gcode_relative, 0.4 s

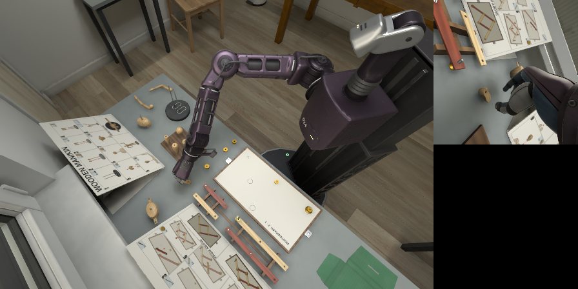R 596 7 776, 27 -11 -96, 54 84 5, 15, tips 12 20 104, 13 59 105, 5 36 62, -8 33 55, -18 33 50. Base. Camera 508 313 1606, -8 -45 -89, -98 21 -2

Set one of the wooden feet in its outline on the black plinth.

G91 G1 X-0.8 Y-3.5 Z-5.1 A7.4 B13.1 C-1.0 S15.5
